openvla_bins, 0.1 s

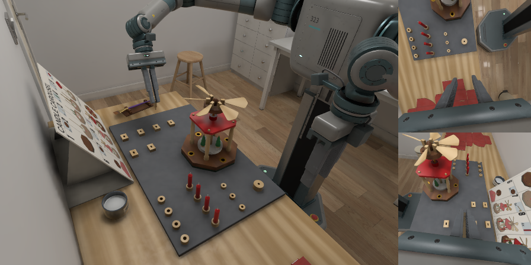R -159 -118 881, 20 98 8, -90 22 -38, 8. L 259 95 544, -6 79 62, 85 -29 45, 45. Base. Camera 622, 6 -78 -62

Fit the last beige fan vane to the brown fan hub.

133 124 110 127 138 137 0 128 128 128 128 128 128 89 128 128 128
